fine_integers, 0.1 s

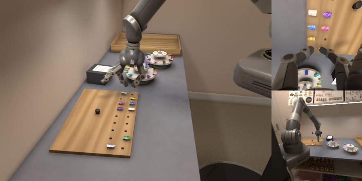R 566 286 100, 5 4 -100, 70 71 7, 15, tips 0 -20 175, 30 125 157, 0 18 178, -30 121 161. Base. Camera -113 880 580, 63 -59 -50, -67 -74 2
56622,28635,9977,11834,28774,927,1461,0,-1985,17521,3034,12479,15695,0,1806,17823,-3034,12050,16073,0,0,0

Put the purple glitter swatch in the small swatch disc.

54144,33968,8305,12064,28607,1103,1496,0,-1960,17523,3034,12480,15713,0,1842,17835,-3034,12407,15723,0,1,2
